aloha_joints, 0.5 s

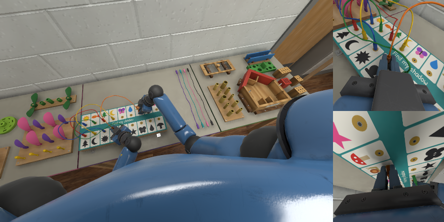R joints -25 12 99 24 -93 -52, 477 73 64, 7 49 -87, -99 13 0, 11. L joints -31 -25 121 -57 -79 76, 393 242 64, 64 58 -51, 67 -74 0, 11. Torso joints 603. Base. Camera 93 -13 769, 45 -9 -89, -20 -98 0
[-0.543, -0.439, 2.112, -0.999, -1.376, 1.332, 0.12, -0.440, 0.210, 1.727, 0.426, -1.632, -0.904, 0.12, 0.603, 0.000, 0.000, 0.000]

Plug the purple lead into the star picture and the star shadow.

[-0.548, -0.440, 2.112, -1.001, -1.379, 1.336, 0.24, -0.439, 0.211, 1.729, 0.428, -1.636, -0.904, 0.24, 0.603, 0.000, 0.000, 0.000]
